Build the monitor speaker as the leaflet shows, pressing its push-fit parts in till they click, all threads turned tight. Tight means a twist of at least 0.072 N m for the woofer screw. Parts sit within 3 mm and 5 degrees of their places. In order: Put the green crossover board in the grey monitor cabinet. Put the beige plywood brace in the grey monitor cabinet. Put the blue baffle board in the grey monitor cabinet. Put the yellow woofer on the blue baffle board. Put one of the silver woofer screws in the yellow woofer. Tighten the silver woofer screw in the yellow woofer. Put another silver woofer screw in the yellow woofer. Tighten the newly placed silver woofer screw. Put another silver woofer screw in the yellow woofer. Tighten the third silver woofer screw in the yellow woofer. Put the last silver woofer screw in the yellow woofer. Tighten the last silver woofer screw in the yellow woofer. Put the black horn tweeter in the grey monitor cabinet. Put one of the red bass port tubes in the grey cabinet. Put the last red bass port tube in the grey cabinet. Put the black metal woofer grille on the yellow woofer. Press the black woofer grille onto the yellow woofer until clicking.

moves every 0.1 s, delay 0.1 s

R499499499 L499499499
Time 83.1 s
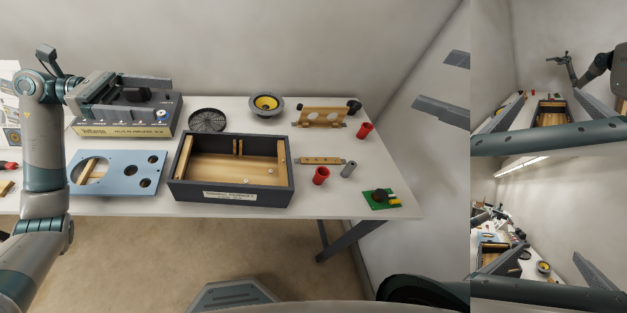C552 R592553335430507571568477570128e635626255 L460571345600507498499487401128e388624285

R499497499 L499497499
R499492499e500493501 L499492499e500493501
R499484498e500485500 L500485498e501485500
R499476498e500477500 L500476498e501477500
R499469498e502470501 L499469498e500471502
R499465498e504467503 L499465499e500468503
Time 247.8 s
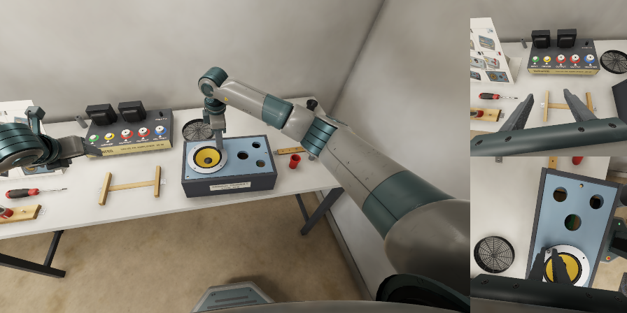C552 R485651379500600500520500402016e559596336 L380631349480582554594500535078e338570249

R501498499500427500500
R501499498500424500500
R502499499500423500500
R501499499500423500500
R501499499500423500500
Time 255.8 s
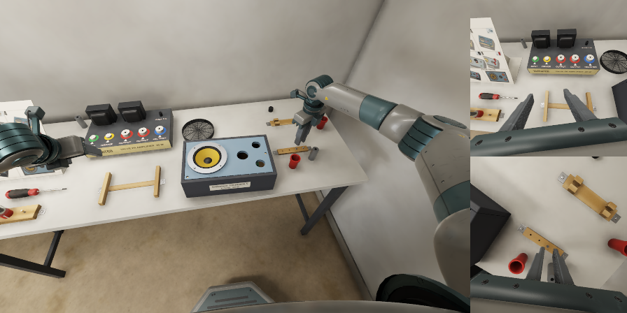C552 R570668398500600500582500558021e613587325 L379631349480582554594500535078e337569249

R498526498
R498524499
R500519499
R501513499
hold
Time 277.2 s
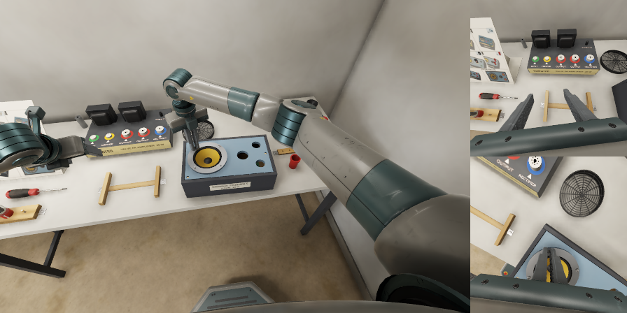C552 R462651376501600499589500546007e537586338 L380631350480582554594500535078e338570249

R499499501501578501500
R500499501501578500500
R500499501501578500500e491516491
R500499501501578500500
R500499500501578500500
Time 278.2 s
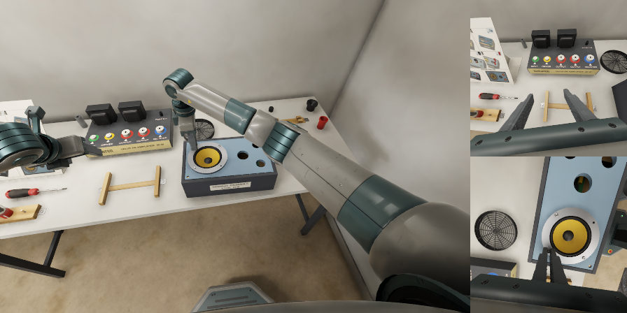C552 R461650376500600500514500401017e533597332 L380631349480582554594500535078e338570249

R502498499500437500500
R502498499500427501500
R501498499500424501500e504486507
R501498499500423501500
R501499499500423500500
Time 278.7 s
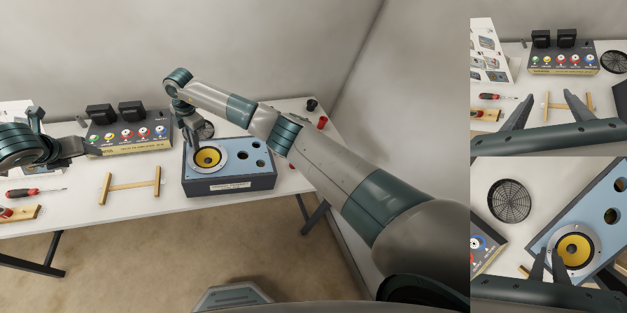C552 R461650376500600500576500436016e536592335 L380631349480582554594500535078e338570249

R501499499500423500500
R501499499500423500500
R501499499500423500500
R502499499500423500500
R501498499500422501500
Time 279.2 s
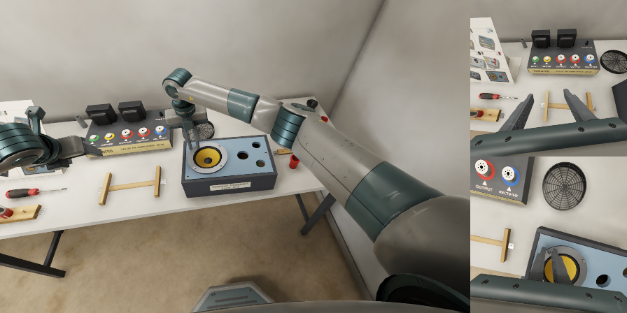C552 R461650376500600500594500534016e538587338 L380631349480582554594500535078e338570249

R501498499500422501500e500490504
R501498499500422500500
R502499499500423500500
R501499499500423500500
R502499499500423500500
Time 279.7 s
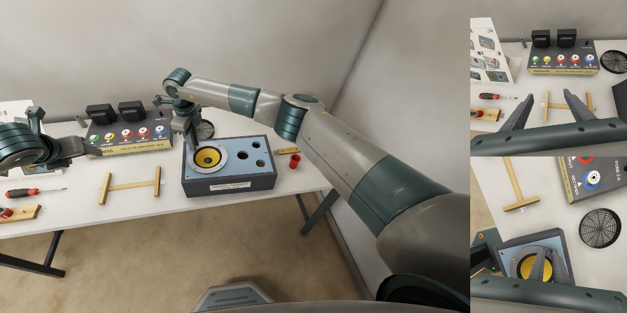C552 R461650376500600500518500598016e539582339 L380631349480582554594500535078e338570249

R501498499500423500500
R501499499500423500500
R501499499500423500500e496494501
R501499499500422500500
R502499499500422500500
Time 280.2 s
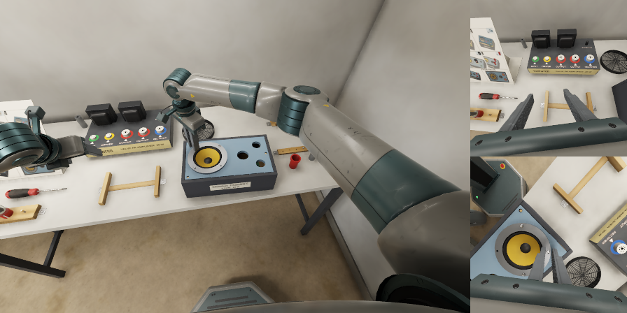C552 R461650376500600501424500565016e539578341 L380631349480582554594500535078e338570249

R502499499500422500500
R501499499500423500500
R501500499500423500500
R501500499500427500500
R501500498500446500500
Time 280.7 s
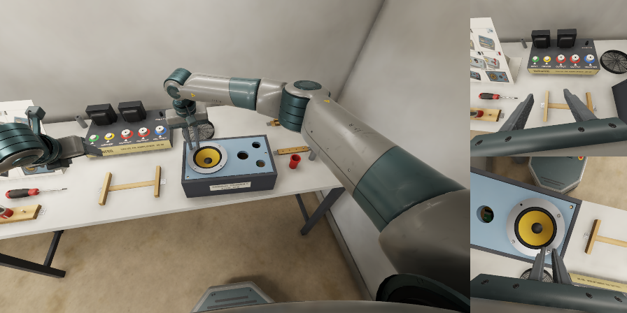C552 R461650376500600500406500466016e540575341 L380631349480582554594500535078e338570249

R501499498500468500500
hold
hold
R501499499
hold
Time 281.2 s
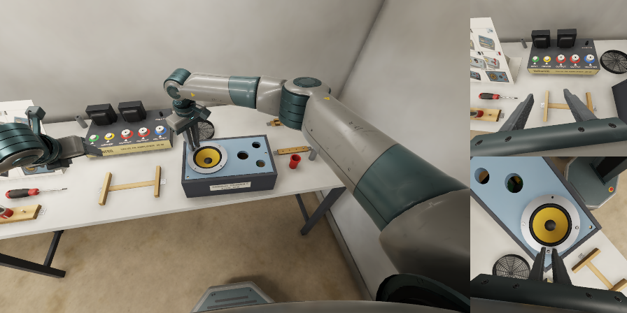C552 R461651376500600500432500427016e540573342 L380631349480582554594500535078e338570249

R501499499500500500484
hold
hold
hold
R501499498500504500500
R501499498500524500500
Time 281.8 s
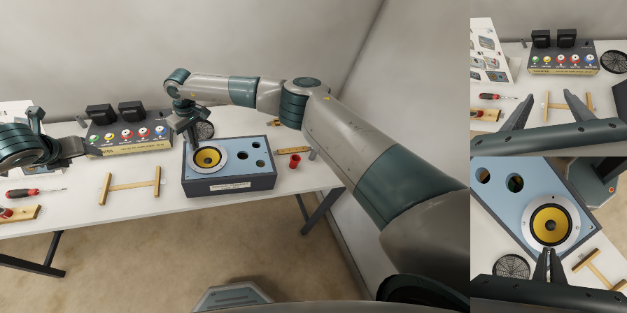C552 R461651376500600500432500426007e539573342 L380631349480582554594500535078e338570249

R501499498500546500500
R501499498500564500500e498509497
R501499498500573500500
R501499498500577500500
R500499498500578500500
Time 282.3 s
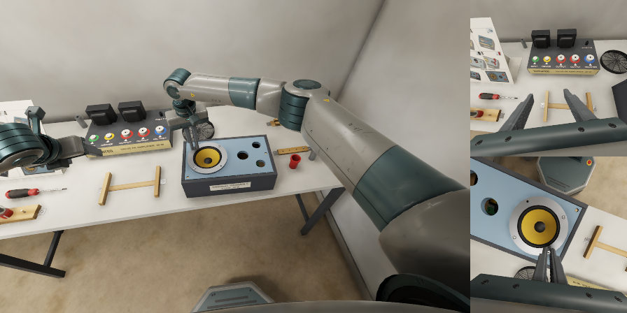C552 R462651376500600500403500474007e539575341 L380631349480582554594500535078e338570249

R500499498500578500500
R500499498500578501500
R500499498500578501500e495512497
R499499498500578501500
R499499498500578501500
